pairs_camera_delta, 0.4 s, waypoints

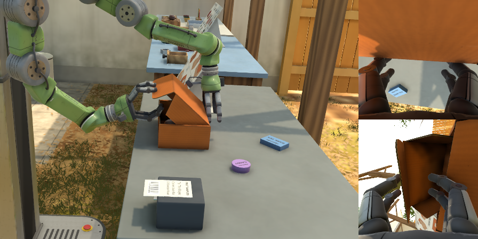R -76 -68 1419, 96 -28 -6, 28 89 36, 54, tips 19 -41 147, 18 29 146, -18 31 146, -18 -48 145. L 121 -19 1512, 7 96 26, -4 -26 96, 110, tips 18 63 147, 18 -63 147, -18 -63 146, -18 63 147. Base. Camera 1384, 6 -93 -36

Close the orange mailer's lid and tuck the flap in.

R: position x=-38 y=+2 z=-4 rotation rx=-0.9 ry=-6.1 rz=+14.9 grip=+1 thumb thumb_x=+0 thumb_y=+6 thumb_z=+0 index index_x=+0 index_y=+7 index_z=+0 middle middle_x=+0 middle_y=+6 middle_z=+0 ring ring_x=+0 ring_y=+12 ring_z=+2 | L: position x=-3 y=+4 z=+2 rotation rx=+0.2 ry=-0.2 rz=-0.1 grip=-2 thumb thumb_x=+0 thumb_y=-1 thumb_z=+1 index index_x=+0 index_y=+0 index_z=+1 middle middle_x=+0 middle_y=+0 middle_z=+0 ring ring_x=+0 ring_y=+0 ring_z=+0 | base forward=+0 left=+0 turn_left=+0.0
